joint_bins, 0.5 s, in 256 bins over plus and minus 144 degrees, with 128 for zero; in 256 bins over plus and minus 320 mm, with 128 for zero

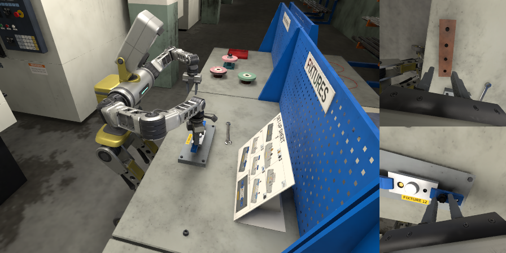R joints 105 31 -105 107 -80 80 -133, 405 -90 91, 0 0 -100, 46 -89 0, 26. L joints 134 85 -118 135 -77 98 -40, 287 312 146, 0 0 -100, 100 1 0, 42. Torso joints 331. Base. Camera 574 -933 797, -19 79 -59, 97 24 2

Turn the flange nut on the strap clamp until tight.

128 128 128 128 128 128 122 0 128 128 128 128 128 128 128 97 128 128 128 128
